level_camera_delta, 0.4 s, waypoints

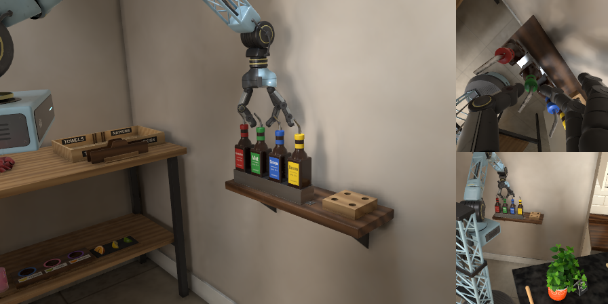R 99 246 1311, 1 100 0, 100 -1 -5, 29, tips 0 -27 174, 30 96 175, 0 26 177, -30 97 175. Base. Camera 1301, -1 26 97, 100 5 0

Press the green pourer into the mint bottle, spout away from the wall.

R496431495500500500509t500495501i500519490m500504500r500519489 B500500500
